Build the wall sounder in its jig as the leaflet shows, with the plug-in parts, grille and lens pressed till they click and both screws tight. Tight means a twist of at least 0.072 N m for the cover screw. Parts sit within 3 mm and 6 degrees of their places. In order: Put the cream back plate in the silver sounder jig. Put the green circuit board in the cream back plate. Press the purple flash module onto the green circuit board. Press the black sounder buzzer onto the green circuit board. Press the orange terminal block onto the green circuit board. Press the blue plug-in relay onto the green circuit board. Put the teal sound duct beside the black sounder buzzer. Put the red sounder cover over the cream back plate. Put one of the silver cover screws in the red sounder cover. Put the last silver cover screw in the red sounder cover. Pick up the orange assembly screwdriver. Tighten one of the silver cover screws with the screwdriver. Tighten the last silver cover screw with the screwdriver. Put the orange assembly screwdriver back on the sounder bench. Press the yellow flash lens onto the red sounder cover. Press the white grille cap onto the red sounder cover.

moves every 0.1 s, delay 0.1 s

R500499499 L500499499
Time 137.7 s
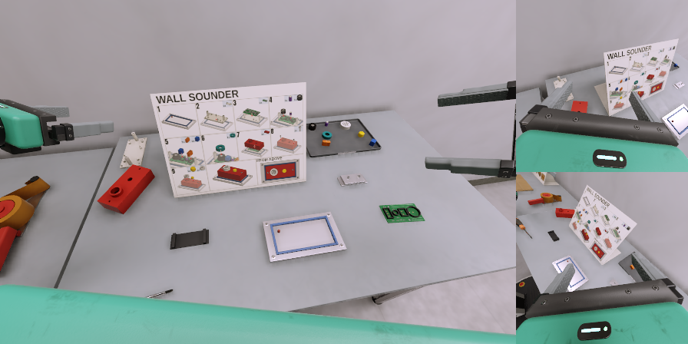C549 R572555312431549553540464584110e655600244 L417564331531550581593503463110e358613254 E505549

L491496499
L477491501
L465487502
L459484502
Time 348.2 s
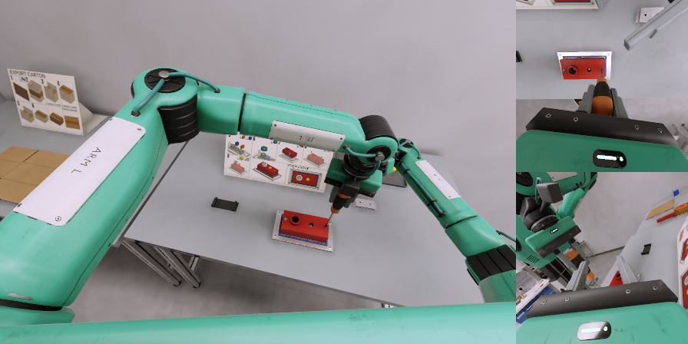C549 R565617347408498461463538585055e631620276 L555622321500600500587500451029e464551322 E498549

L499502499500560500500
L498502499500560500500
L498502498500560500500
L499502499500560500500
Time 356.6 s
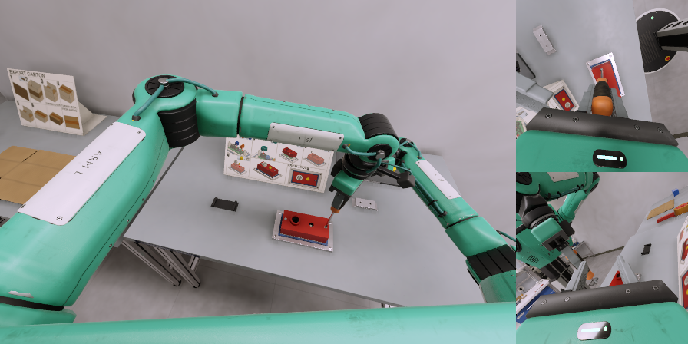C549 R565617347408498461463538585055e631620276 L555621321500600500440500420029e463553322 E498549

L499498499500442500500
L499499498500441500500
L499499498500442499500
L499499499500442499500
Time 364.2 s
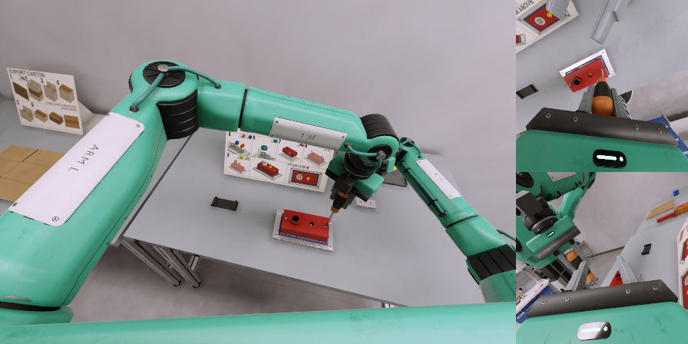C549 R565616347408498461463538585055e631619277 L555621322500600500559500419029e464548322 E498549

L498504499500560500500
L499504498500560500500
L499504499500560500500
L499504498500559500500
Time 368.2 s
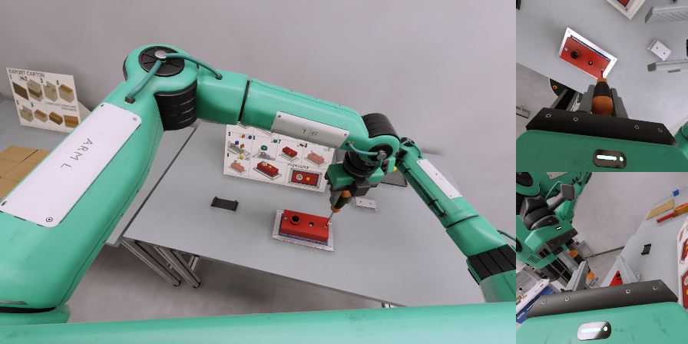C549 R565616347408498461463538585055e631619276 L555621321500600500597500524029e465542320 E498549

L498502499500465500500
L498505499500491500500
L499505499500522500500
L499504499500545500500
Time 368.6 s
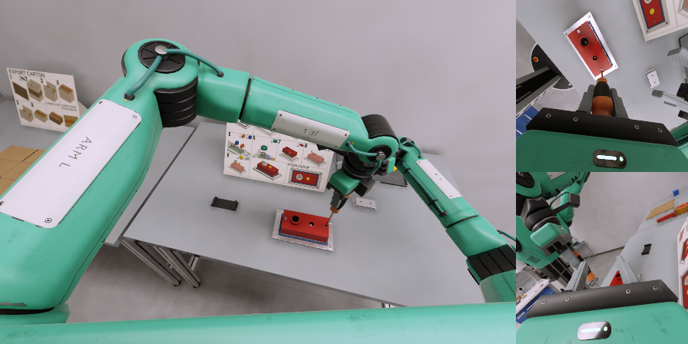C549 R565616347408498461463538585055e631619276 L555622322500600500582500557029e466541320 E498549

L499504499500557500500
L499504499500560500500
L499504498501560500500
L499504498501560500500
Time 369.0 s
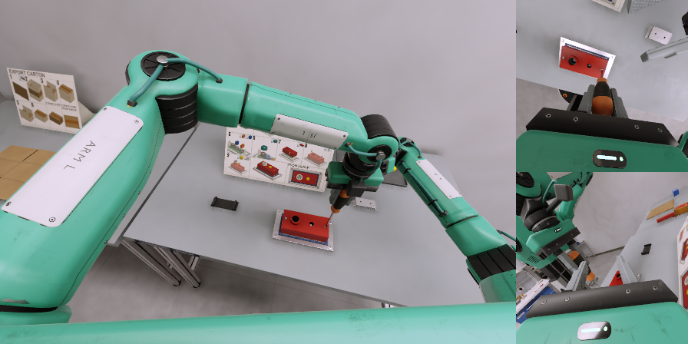C549 R565616347408498461463538585055e631619276 L555622322500600500598500480029e465544321 E498549

L498504499500559500500
L498504499500560500500
L499505499500560500500
L499505499500560500500
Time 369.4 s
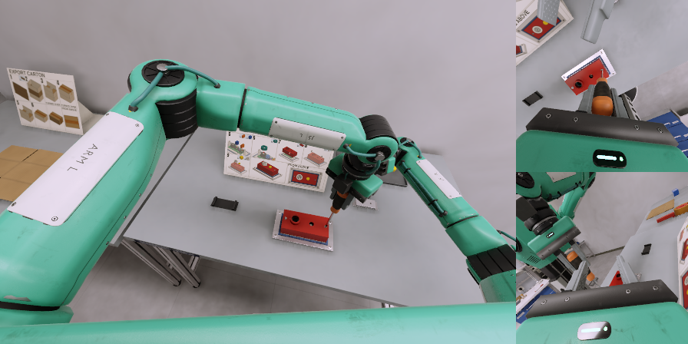C549 R565616347408498461463538585055e631619277 L555622321500600501549500413029e464548322 E498549

L499505499500560500500
L499505499500560500500
L499505499500559500500
L499505499500560500500
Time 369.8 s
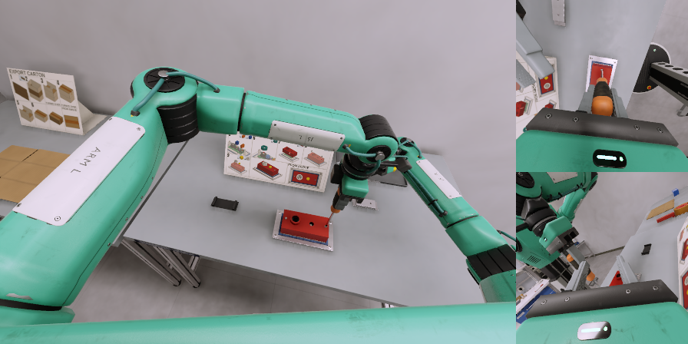C549 R565616347408498461463538585055e631619277 L555622322500600500467500406029e464551322 E498549

L498505498500560500500
L498505498500560500500
L498505498500560500500
L499505499500560501500
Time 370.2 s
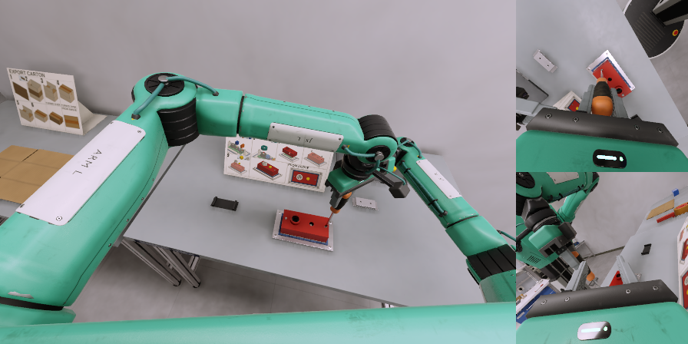C549 R565616347408498461463538585055e631619277 L555622322500600500407500463029e463553323 E498549

L499505499499560501500
L499505499499560501500
L498505498500560500500
L498505498500556500500
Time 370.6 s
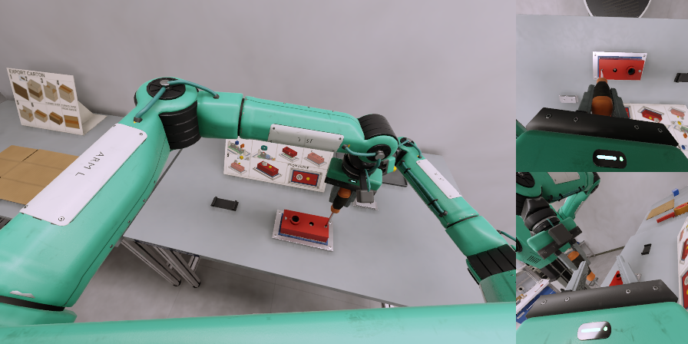C549 R565616347408498461463538585055e631619277 L555622322500600500412500547029e463555323 E498549

L498505498500536500500
hold
hold
hold
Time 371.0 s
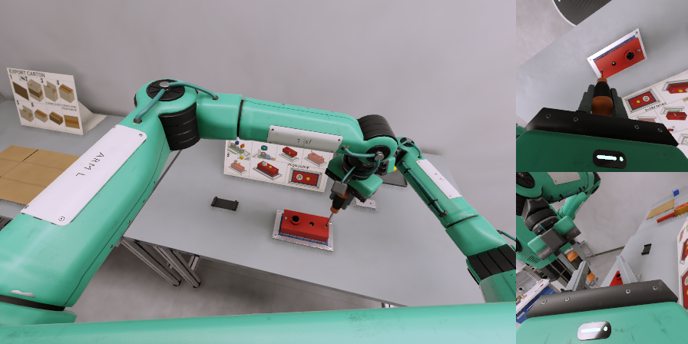C549 R565616347408498461463538585055e631619277 L555622322500600500438500578029e463555323 E498549

L499505499499515501500
L499505499500529501500
L498505498500536500500
L498505498500534500500
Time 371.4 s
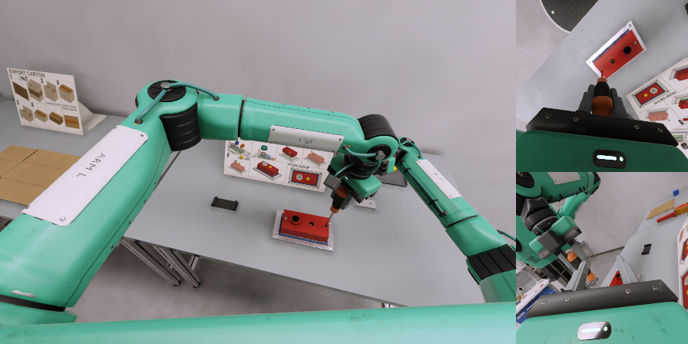C549 R565616347408498461463538585055e631619277 L555622322500600500460500592029e463556323 E498549

L498505499500522500500
L499505499500509501500
hold
hold
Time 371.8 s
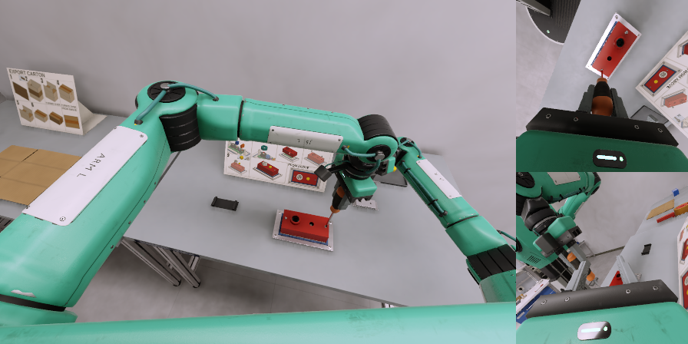C549 R565616347408498461463538585055e631619277 L555622322500600500484500599029e463556323 E498549

L498501499
L498498499500498500500
L498497499500479500500
L498496498500459500500
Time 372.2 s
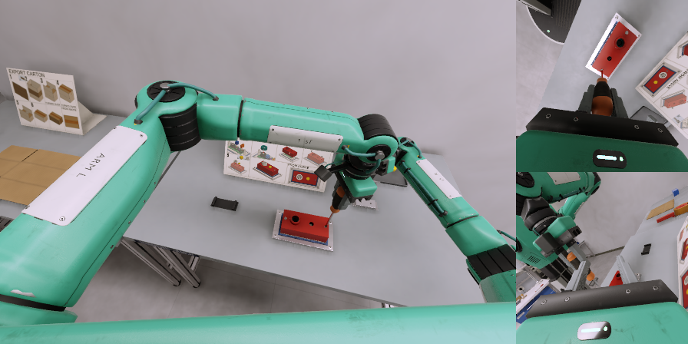C549 R565616347408498461463538585055e631619276 L555621321500600500479500598029e463556322 E498549

L498497498500449500500
L499498498500447500500
L499499499500446500500
L499499499500446499500
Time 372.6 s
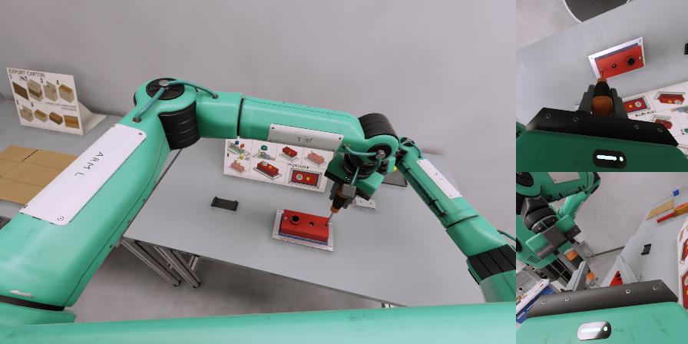C549 R565616347408498461463538585055e631619276 L555621321499600500419500558029e463555322 E498549

L499500499500447499500
L499500498499450500500
L499503498499468500500
L499506498500492500500
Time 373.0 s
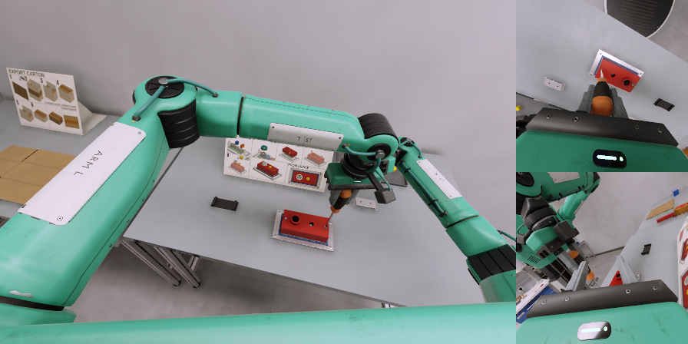C549 R565616347408498461463538585055e631619276 L555621321500600499401500489029e463554322 E498549

L498505498500522500500
L498505498500547500500
L499505499500559501500
L499505499500557501500
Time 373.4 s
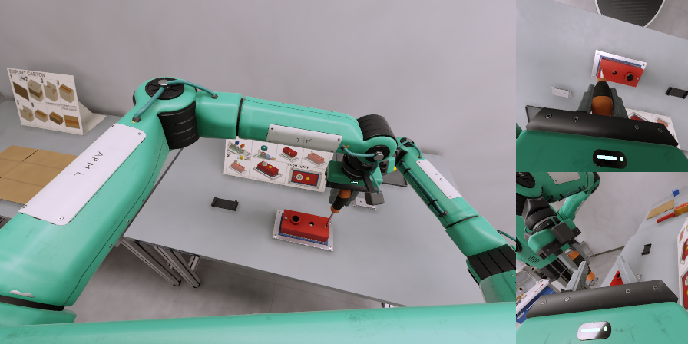C549 R565616347408498461463538585055e631619277 L555622322501600500404501528029e463555323 E498549

L499506499500537501500
L498505499500517500500
hold
hold
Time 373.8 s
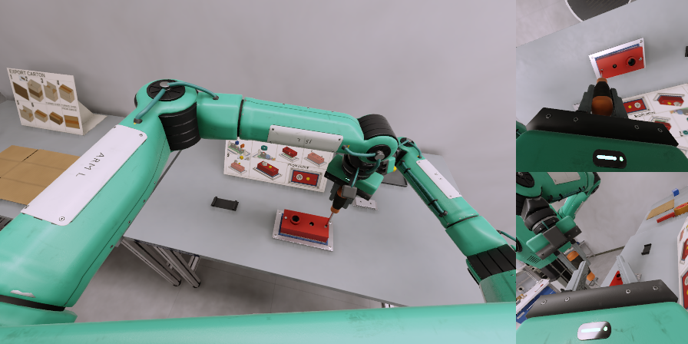C549 R565616347408498461463538585055e631619277 L555621322500600500424500565029e463555323 E498549

L499505499500495501500
L499505499500489501500
L498502499500491500500
L498499499
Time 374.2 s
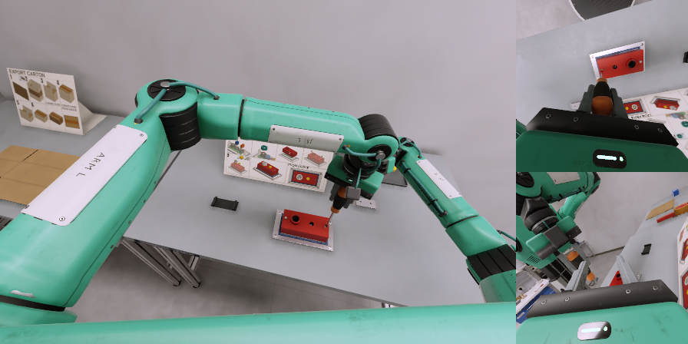C549 R565616347408498461463538585055e631619277 L555622322500600500418500557029e463555323 E498549

L498494499
L497488498500499500500
L491480499500496497500
R496498498 L483477501500492493500
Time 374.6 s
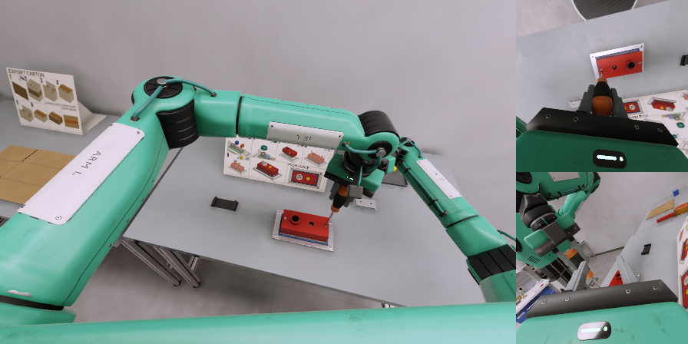C549 R565616347408498461463538585055e631619276 L554619321500600500417501555029e462554322 E498549

R484497498 L467481505499487490500e449494508
R470495497 L454487507498483487500e432500507
R457493496 L447493507497480485500e423506502
R449492496 L447496507496479484500e420513496
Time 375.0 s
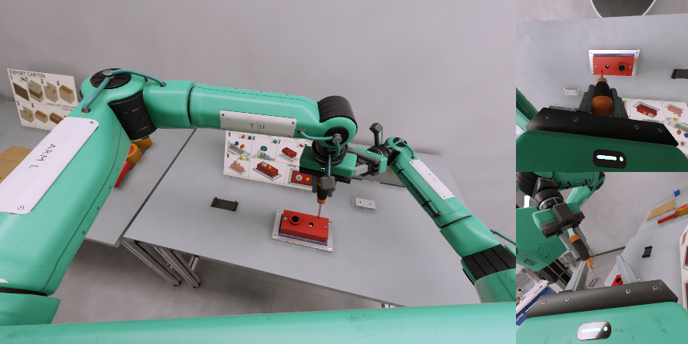C549 R557615346408498461463539585055e629620277 L540612324517599500408515537029e442552325 E498549

R447490496 L448495507495479484500e421519490
R447489495e479507512 L449495507493479483500e420522482
R446492495 L448498506491479483500
R445492495 L447497507490479483500
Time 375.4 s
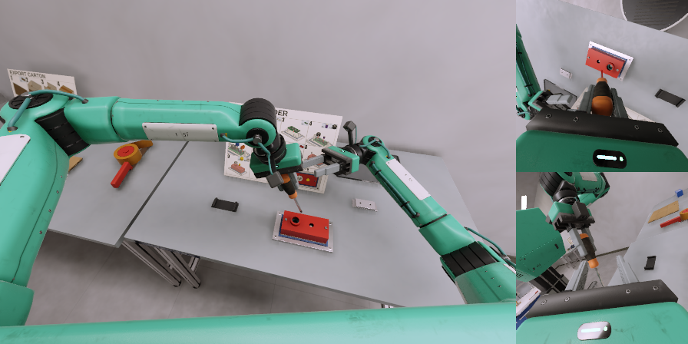C549 R535612345408498461463538585055e623624281 L519611327540592501408540505029e408558321 E498549

R446489496 L447494508490480483500
R446491495 L448496506489481483500
R446490495 L448495506488483483500
R447491495 L448495507487484484500e447514449
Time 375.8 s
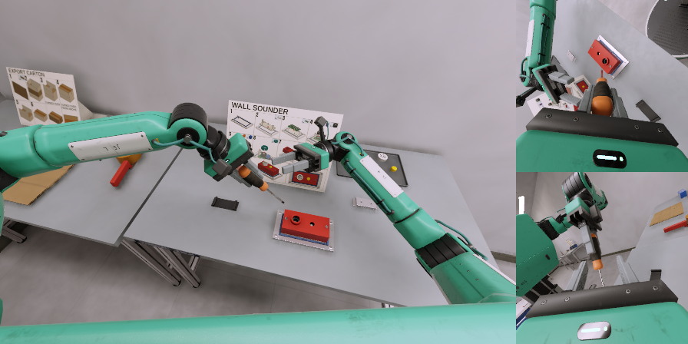C549 R512608343408498461463539584055e613628287 L497609330561579503425560473029e378568304 E498549

R452492496 L451496507488487486500
R458493497 L457496506490489489500
R470494498 L469497504493493492500
R482496498 L481498502495496495500
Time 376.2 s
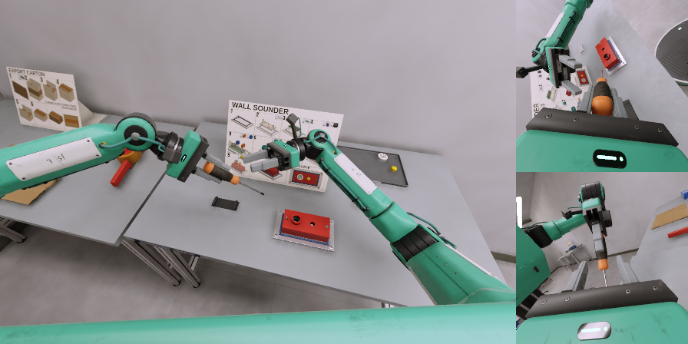C549 R493605342408498461463539584055e602630293 L478607333575566504444566450029e359573283 E498549

R493499498 L492499501498498498500
R499499499
L502499499500500500500
hold
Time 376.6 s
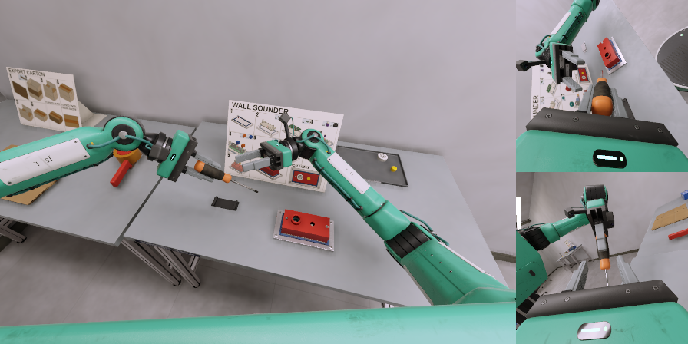C549 R489605342408498461463539585055e598630295 L474607334577564504447566447029e356574278 E498549

hold
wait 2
R502499499
R503500499 L503499498
hold
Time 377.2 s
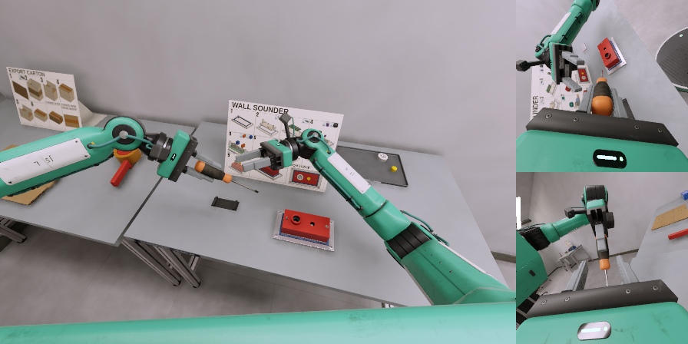C549 R490605342408498461463539585055e598630295 L474607333577564503447566447029e356574278 E498549

hold
hold
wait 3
R491499494501500500495
R482500490
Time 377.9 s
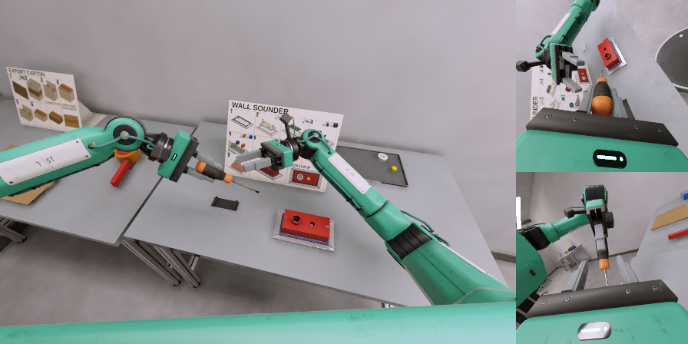C549 R490605342408498461464539585055e598630294 L475607333577564503447566447029e356574278 E498549

R478500489500499500500
R479499490
R480498490
R482498490
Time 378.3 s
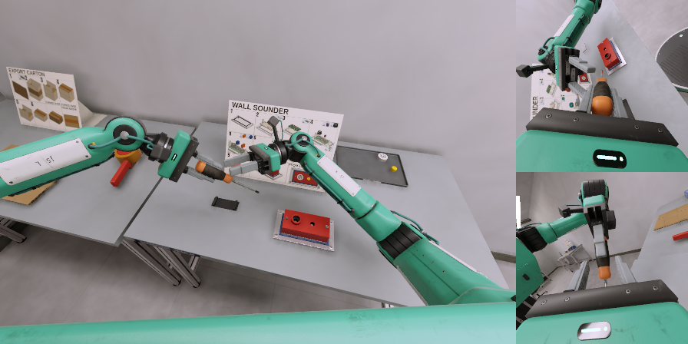C549 R480605338408498460463539584050e594632295 L475607333577564503447566447029e356574278 E498549

R483499491
R484499492
R490499494
hold
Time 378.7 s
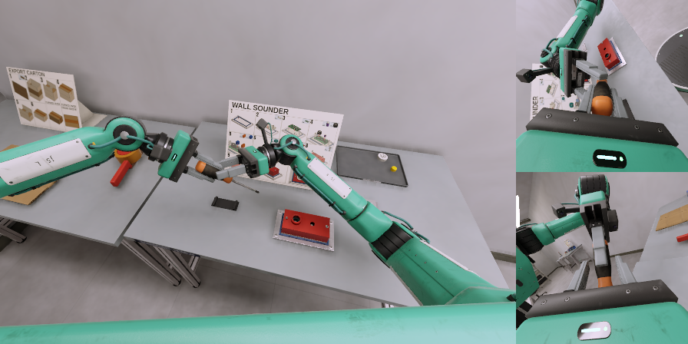C549 R473605335408498460463539584050e589633296 L475607333577564503447566447029e356574278 E498549

hold
R502499499500500501460
R501499499500500500460
R501499499500500500462
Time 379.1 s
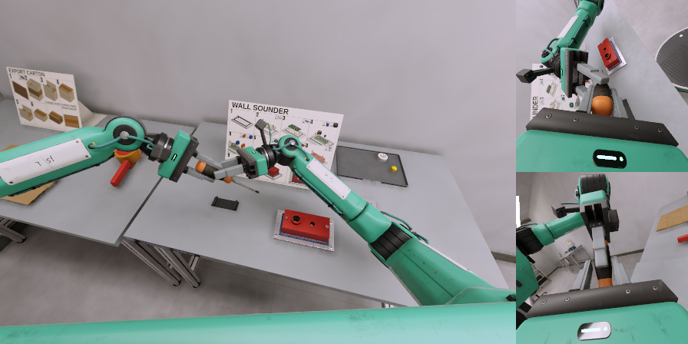C549 R473605335408498460463539584033e589633296 L475607333577564503447566447029e356574278 E498549

hold
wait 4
L500499500500499500517
hold
hold
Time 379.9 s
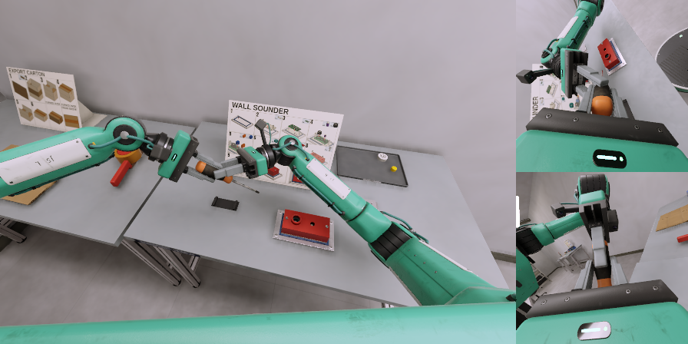C549 R473605335408498460463539584032e589633296 L475607333577564503447566447029e356574278 E498549

R501499499
L496494498
L485486498
L474477498
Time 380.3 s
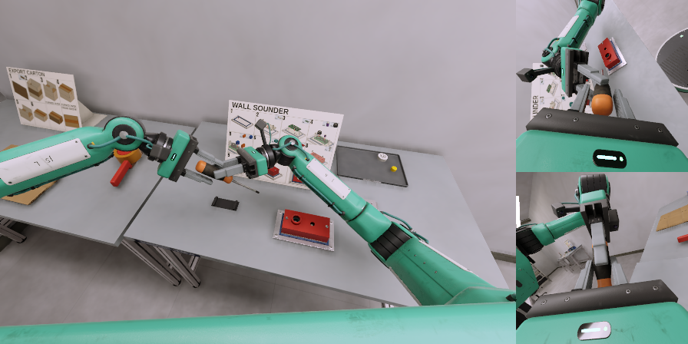C549 R473605335408498460463539584032e589633296 L474606333577564504448566446046e356574277 E498549

L468472497
R495504498501501499500 L471474497
R486513497503503497500 L480482498
R475524496505505494500 L489489499
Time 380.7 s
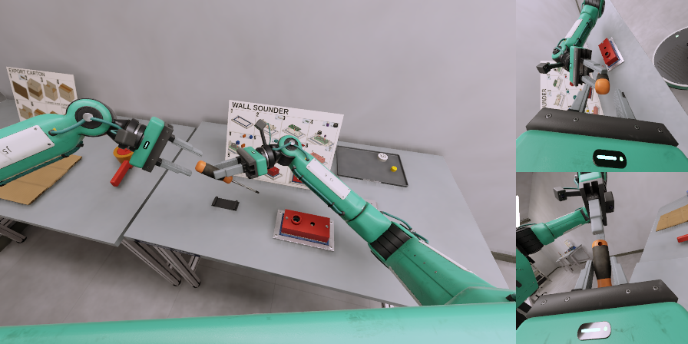C549 R472606335408499461463538585032e589633296 L462596333577564504448566446046e350570269 E498549

R467532496508506491500 L494493500
R463536495509507489500 L497495499
R462536494510507488500
R463537494510508487500
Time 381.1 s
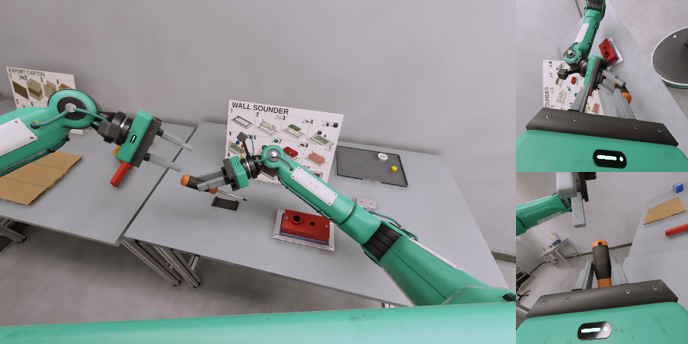C549 R459618333406513469474533591032e584633297 L458593333577564504448566446046e349569266 E498549

R463537495510508486500
R463537496511508486500
R463537495511507486500
R463537495511507486500
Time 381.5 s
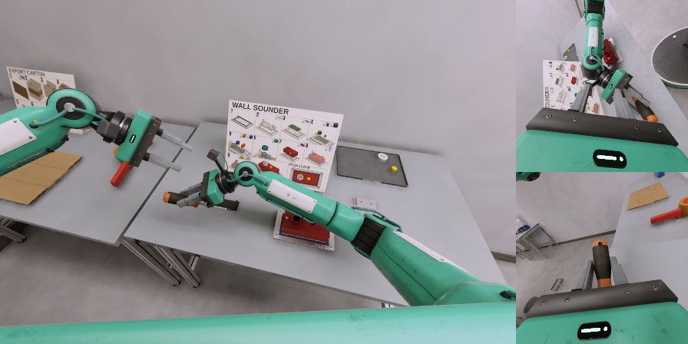C549 R442635331408535482490523597032e576631302 L458593333577564504448566446046e349569266 E498549

R464537496510507486500
R465536496509506487500
R467536496509506488500
R474534496508505490500
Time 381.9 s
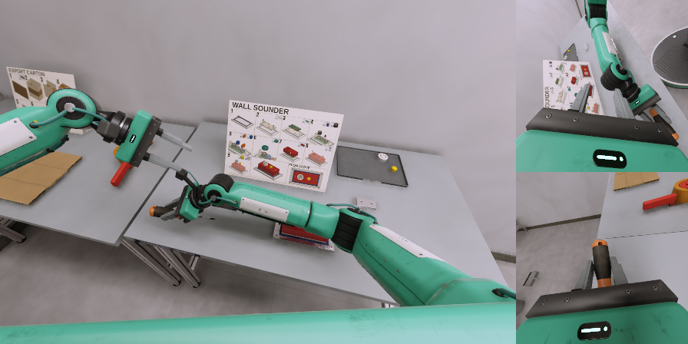C549 R426651330416554497502510600032e561629305 L458593333577564504448566446046e349569266 E498549

R483530497506504492500
R492523498503503495500
R498516499501501497500
R501512499
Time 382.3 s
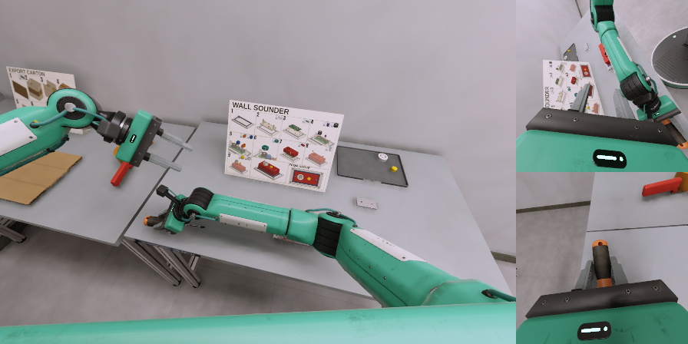C549 R418664329423563506508500600032e551630302 L458593333577564504448566446046e350569266 E498549

R501511499
R501508499
hold
R501500499
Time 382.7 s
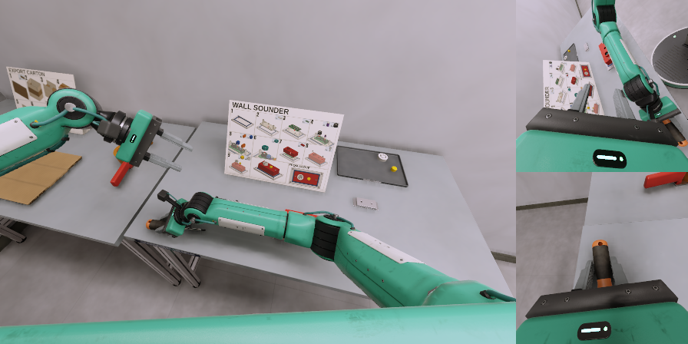C549 R418669329423564506508500600032e550631301 L458593333577564504448566446046e350569266 E498549

hold
hold
R501500499500500500514
hold
hold
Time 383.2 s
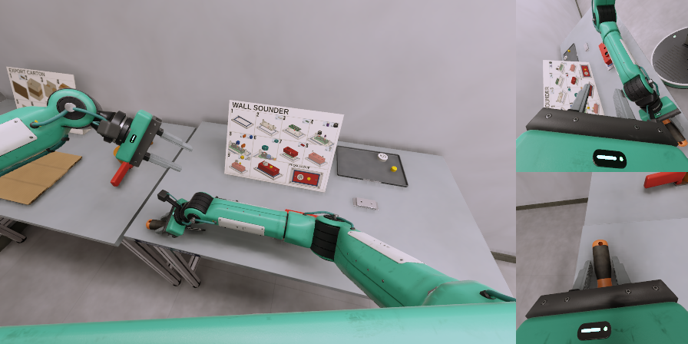C549 R418669329423564506508500600046e550631301 L458593333577564504448566446046e349569266 E498549

hold
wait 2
R501493499
R501486499
R501479500
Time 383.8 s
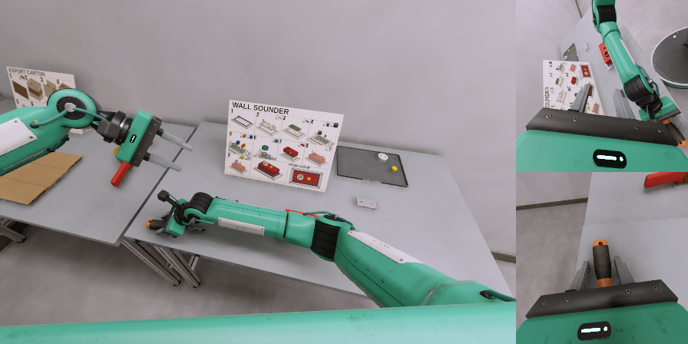C549 R418669329423564506508500600046e550631301 L458593333577564504448566446046e350569266 E498549

R504476501501501500500
R518474507500503500500
R535476513500505500494
R547483519500506500500
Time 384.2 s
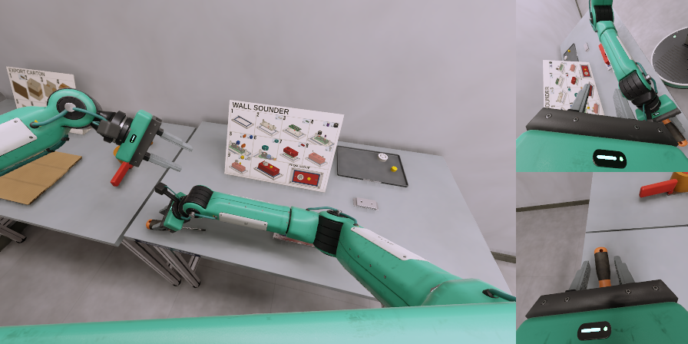C549 R421659330424564508510500599046e553629303 L458593333577564504448566446046e350569266 E498549

R552491519500507500500
R553496517500507500500
R553498514500507500500
R554498512500507500500
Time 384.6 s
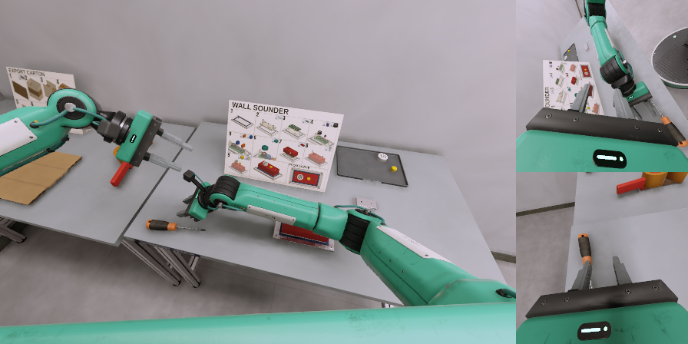C549 R441655338425564516520500598040e571629304 L458593333577564504448566446046e349569266 E498549

R555498510500507500500
R556498509500507500500
R557499508499508500500
R557499508500508500500
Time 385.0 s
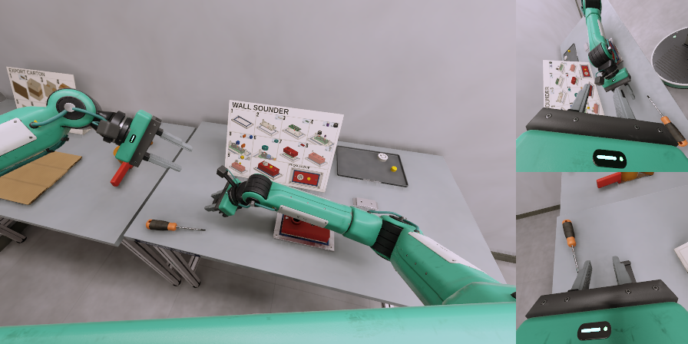C549 R464654344427564524530499595040e591630299 L458593333577564504448566446046e349569266 E498549

R556500507500508500500
R555499507500508500500
R556499506500508500500e543488480
R556499506500508501500e542485479
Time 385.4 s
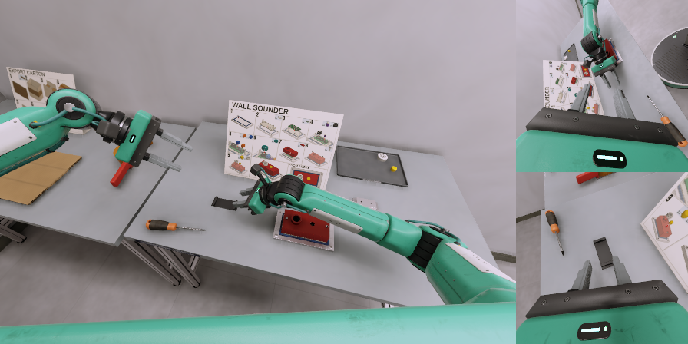C549 R488654347430564532542500591040e610628290 L458593333577564504448566446046e349569266 E498549

R556500507500509500500e540484477
R556499507500509500500
R556499507500509500500
R556499507500508500500
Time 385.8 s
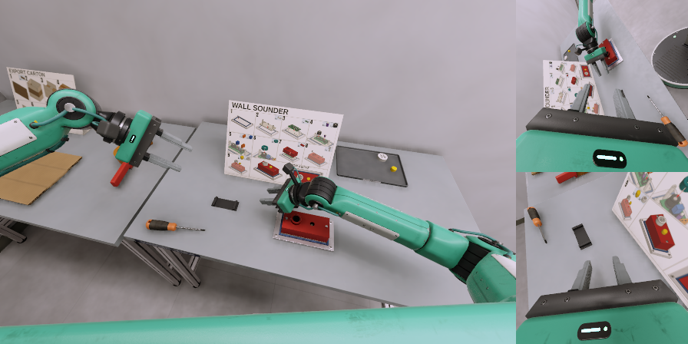C549 R511654351435564541553500585040e627621281 L458593333577564504448566446046e349569266 E498549

R557500507500508500500
R557499507500509500500
R556499506500509500500e528474479
R557500507500509500500e526472480
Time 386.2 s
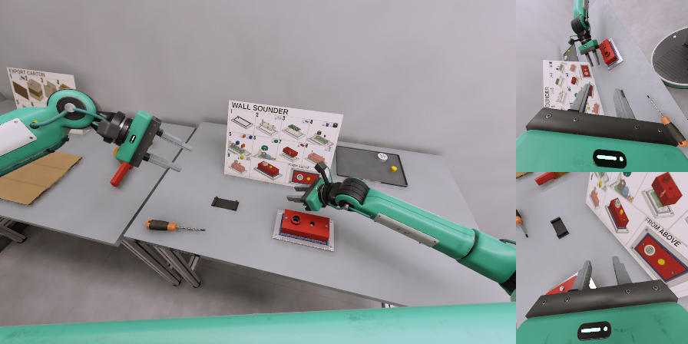C549 R535654354440564548563500578040e641612270 L458593333577564504448566446046e349569266 E498549

R557500508500509500500e523472481
R556500509500509500500 Le501497502
R556501511500509500500
R556501513500508499500
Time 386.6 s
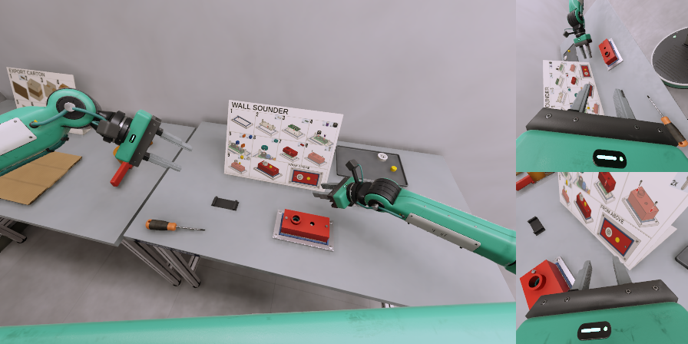C549 R559653358447564556572500569040e652600262 L458593333577564504448566446046e349569266 E498549

R555502514500508499500
R554502517500509500500
R554503518500509500500
R553503520500508499500
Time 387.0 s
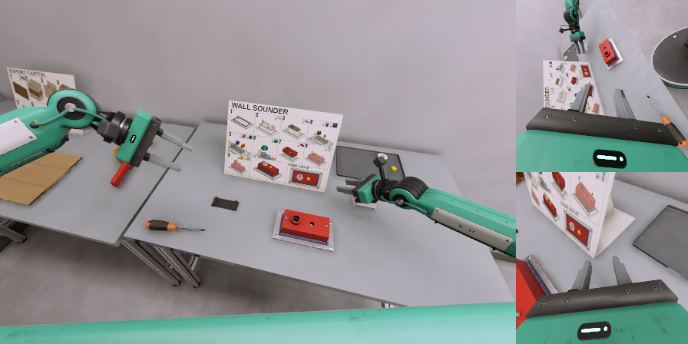C549 R582655365454564562580500560040e656591257 L458593333577564504448566446046e349569266 E498549

R552503522500508499500
R552504523500508500500
R552504524500508500500
R551504525500508499500
